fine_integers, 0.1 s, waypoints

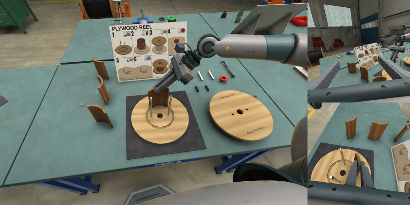R 534 -146 999, 9 66 -74, 99 -12 0, 11. L 452 323 1200, 75 -65 -7, -65 -76 5, 128. Base. Camera 127 -19 1448, 59 -16 -79, -26 -97 0
53395,-14625,99942,-19199,-16959,-7396,1129,45247,32330,119999,18800,-6481,17176,12800,0,0,0

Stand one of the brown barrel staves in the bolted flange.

53385,-14298,99747,-19299,-16892,-7421,34,45268,32404,119973,18791,-6486,17189,12800,-24,-39,-3
